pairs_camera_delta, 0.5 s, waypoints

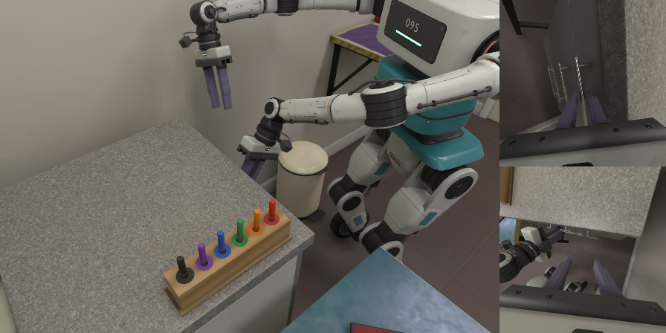R -86 -189 1071, 17 92 36, -61 -19 77, 55. L -26 69 1035, -40 85 34, -67 -2 -74, 24. Base. Camera 1517, 0 -74 -68

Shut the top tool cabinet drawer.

R: position x=+0 y=+0 z=+0 rotation rx=+0.0 ry=-0.1 rz=+0.0 | L: position x=+42 y=-66 z=-14 rotation rx=+0.0 ry=-0.3 rz=-0.1 grip=+50 | base forward=+0 left=+0 turn_left=+0.0
